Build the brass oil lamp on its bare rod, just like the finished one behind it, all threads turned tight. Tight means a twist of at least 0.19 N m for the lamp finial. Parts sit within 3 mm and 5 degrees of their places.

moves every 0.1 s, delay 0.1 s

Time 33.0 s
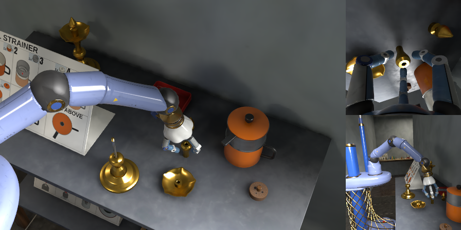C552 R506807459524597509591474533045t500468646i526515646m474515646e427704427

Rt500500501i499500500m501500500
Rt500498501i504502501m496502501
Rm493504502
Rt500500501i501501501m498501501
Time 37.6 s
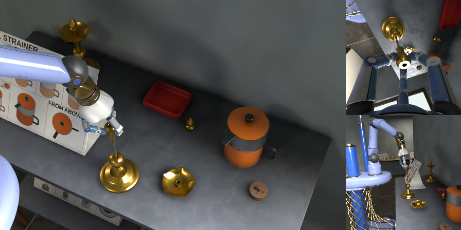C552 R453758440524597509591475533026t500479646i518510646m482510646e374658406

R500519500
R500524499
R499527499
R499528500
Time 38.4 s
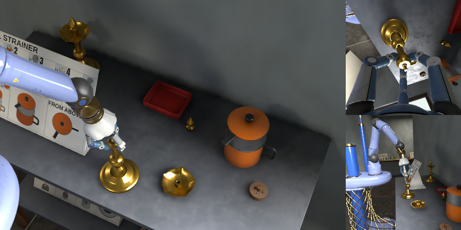C552 R453777440524597508591475533026t500479646i518510646m482510646e384662411

R500507500
R500504500
hold
hold
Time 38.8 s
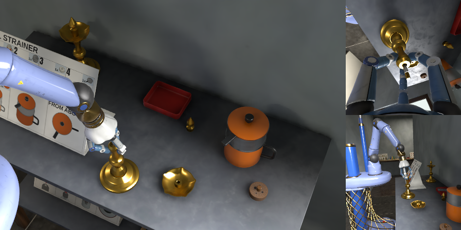C552 R453780440524597509591475533026t500479646i518510646m482510646e386662411

R499497500t500514494i483489491m517492492
R498496499t500506498i492495497m508496497
R498495499t500499500i500501500m499500500
R498492499i501500500m499500500
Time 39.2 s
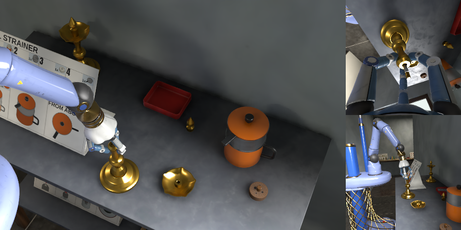C552 R453779440524597509591475533028t500478646i519511647m481511647e385662411

R496482499t500498499i501500499m499500499
R494472497t500498499i501500499m499501499
R494463495t500495500i504502500m496502500
R497461493i504503500m496503500
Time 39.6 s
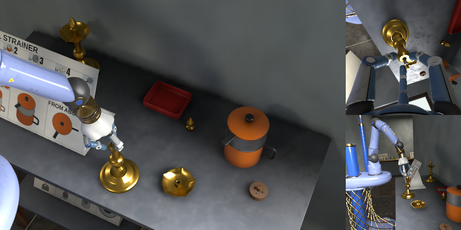C552 R451768439524597509591474533033t500475646i521512646m479512646e377659408

R505470492500501501500
R514483491i502501500m498501500
R527499490500501502500
R539510489499502503500t500499500
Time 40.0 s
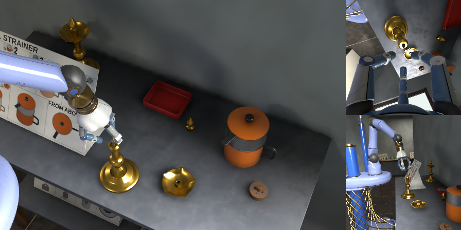C552 R454760436523597509591475532040t500472646i524514646m476514646e376659406

R548522490498502504500e552518506
R552530491498502505500e559526506
R552536493498501505500
R550540496498499505500
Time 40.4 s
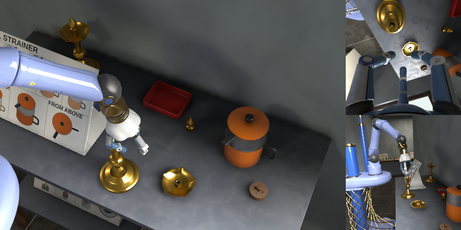C552 R474769431516599506594483530041t500471646i524514646m475514646e400669409

R547545499498498505500
R543548500498498504500
R535551501498498502500
R528551502
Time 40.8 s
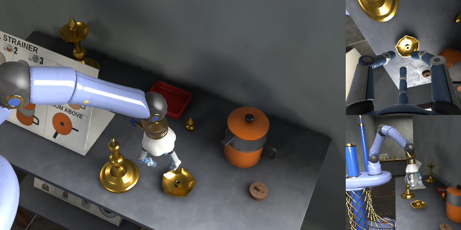C552 R494791431507600503594492533041t500471646i524514646m475514646e421689413

R517541502
R507530501
R502516501
hold
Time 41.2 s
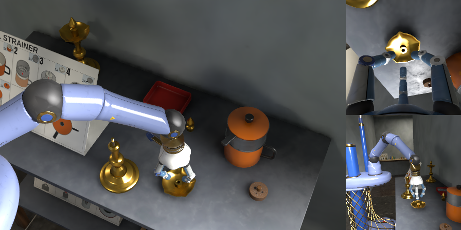C552 R499804431507600503594492533041t500471646i524514646m475514646e428698414

hold
hold
hold
R500509500t500502500i498499500m502500500
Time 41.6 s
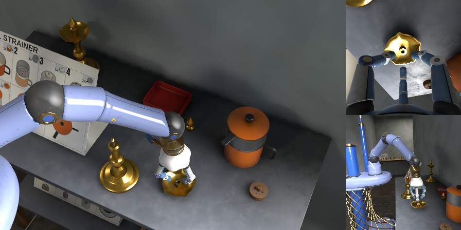C552 R499804431508600503594491533041t500471646i524514646m475514646e427698414

R501518500t500504500i497498500m503499500
R502521500t500501500i499499500m501500500
R501519500t500505498i492496497m507496497
R500516500t500499500i499500500m499500500
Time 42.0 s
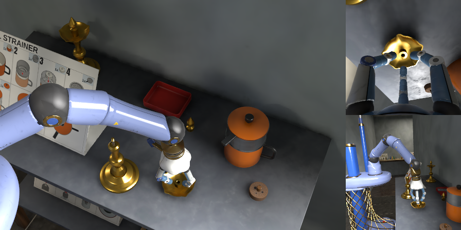C552 R499812431508600503594492533034t500475646i521512646m478513645e430703415

R500513501t500505499i494497498m506497498
R500507500t500509497i489494495m511494496
R500503500t500499501i502501501m499501501
Rt500499501i500500501m500500501
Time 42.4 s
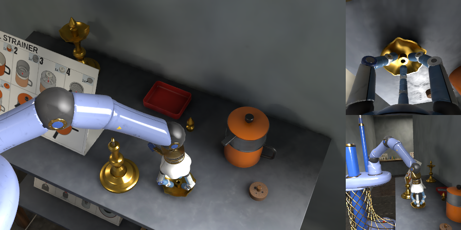C552 R500815432508600503594491533021t500480644i515509644m484509644e431705415

Rt500495503i507504504m493504504
R500499500t500500501i501501502m499501502
Rt500503501i498499501m502499501
Rt500505500i495497500m505497500
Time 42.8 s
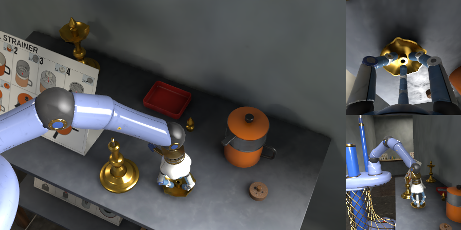C552 R500815432508600503594491533028t500478647i518511647m481511647e431705415

Rt500505500i495497500m505497500
Rt500505500i495497500m505497500
Rt500500499i495497500m505497500
Rt500504498i495497497m505497497
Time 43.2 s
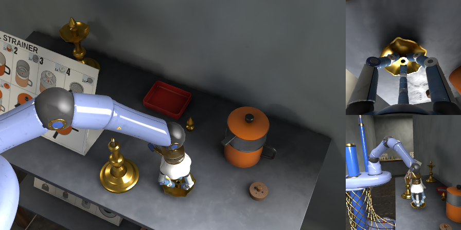C552 R500815432508600503594491533020t500481647i514508648m485509648e431705415

Rt500510495i488493493m512493493
Rt500516493i482490488m518490488
Rt500516492i481489488m519489488
R500498500t500515493m518490489
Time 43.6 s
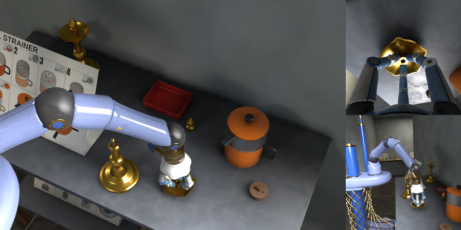C552 R500816432508600503594491533017t500483646i513508647m486508646e431705415

R500493500
R499484500
R495469500
R490455501
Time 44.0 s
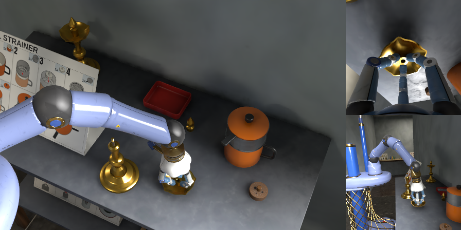C552 R499809432508600503594491533016t500483646i513508647m486508646e429701414

R486445501
R482442502
R478441502
R474442502
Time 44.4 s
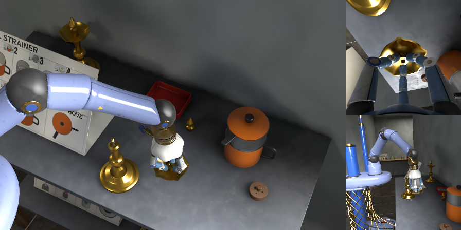C552 R490783432509600503594490533016t500483646i513508647m486508646e417684413

R469444503
R465447505
R459453508
R453459510
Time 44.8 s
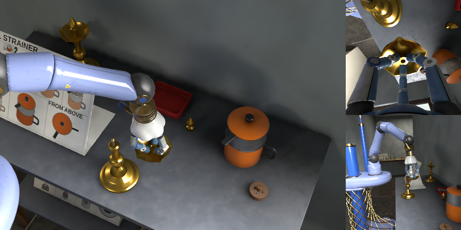C552 R475763435509600503594490533016t500483646i513508647m486507646e401670412

R448468512
R449478513i482488488m519492489
R459490511
R472500508
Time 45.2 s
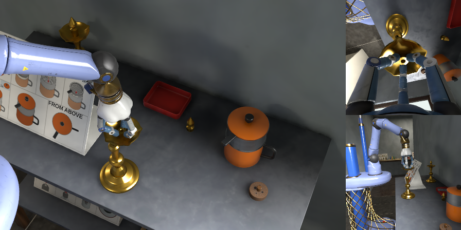C552 R457756439509600503594490533016t500483646i514508647m486508646e383661410

R486508504
R495512502
R499509500
hold
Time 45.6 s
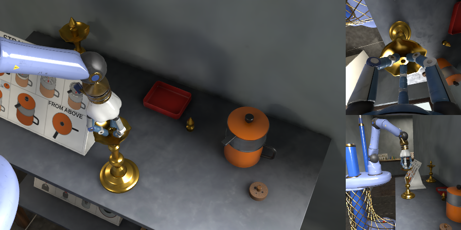C552 R454760440508600503594491533016t500483646i514508647m486508646e382661410

hold
hold
R500502500501500501500
R499504500501500502500
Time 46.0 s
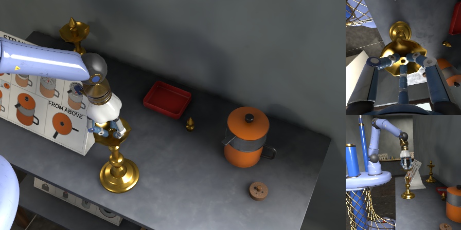C552 R454760440508600503594492533016t500483646i514508647m486508646e383661410

R499506500
R499506500500500502500
R499506500
R500506500
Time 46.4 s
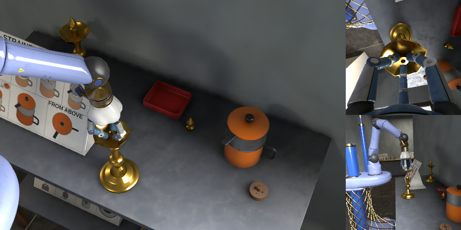C552 R453764440505600504594494533016t500483646i514508647m486508646e385662411

R500507500
R500508500
R500510500
R500511500
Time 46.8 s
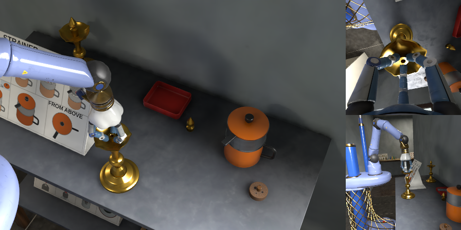C552 R453767440505600504594494533016t500483646i514508647m486508646e387662411

R500510500
R500509500
R500506500
R499505500e503501497
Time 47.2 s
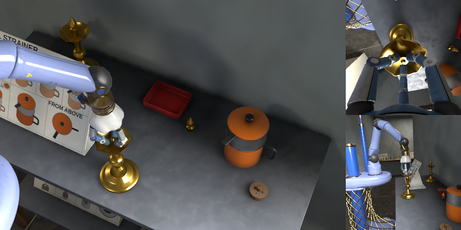C552 R453771440505600504594494533016t500483646i514508647m486508646e389663412

hold
Ri481488487m518491490
R500499500
hold
R500500500t500511495i485491491m513493493
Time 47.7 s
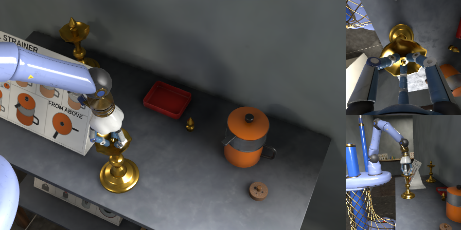C552 R453772440505600504594494533017t500483646i514508647m486508646e389664411

R500498500t500504499i495497498m505498498
R500496500t500499500i501500500m500501500
R500494500t500499500i501500500m499501500
R499492500t500499499i501501499m499501499
R499486499t500498499i501501499m498501499
